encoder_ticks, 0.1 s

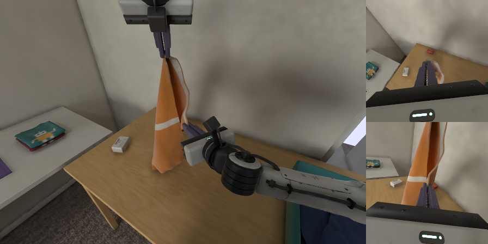R joints 71 22 -86 114 5 -58 69, 547 106 1047, 78 56 -27, 60 -79 10, 3. L joints 129 30 -94 90 80 -94 72, 583 182 1270, 67 20 -71, 28 -96 0, 4. Torso joints 368. Base. Head 14 36. Camera 155 21 1354, 79 20 -58, 25 -97 0
2861,2300,1072,3345,2099,1392,2829,3,3513,2395,983,3077,2962,979,2866,4,368,0,0,2048,2210,2453

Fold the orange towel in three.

2898,2354,1074,3381,2173,1425,2786,4,3509,2428,1004,3110,2973,1004,2816,4,368,0,0,2048,2209,2452
